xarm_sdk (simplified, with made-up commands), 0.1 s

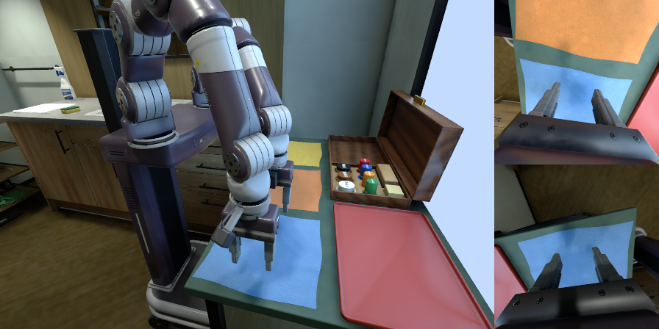R 372 -375 54, 0 1 -100, -100 4 0, 58. L 381 -196 57, -1 2 -100, 100 -4 -1, 60. Base. Camera 461 -695 431, -25 86 -45, 97 26 -4
right.set_servo_cartesian([371.7, -374.6, 54.3, -179.9, 0.3, -92.5])
right.set_gripper_position(526)
left.set_servo_cartesian([381.1, -195.5, 57.0, -179.6, -0.9, 87.8])
left.set_gripper_position(547)
base.move(0.0, 0.0, 0.0)

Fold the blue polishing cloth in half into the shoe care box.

right.set_servo_cartesian([372.8, -377.5, 32.0, -179.8, 0.1, -92.5])
left.set_servo_cartesian([383.2, -200.4, 33.9, -180.1, -0.5, 87.6])
base.move(0.1, 0.2, 0.0)
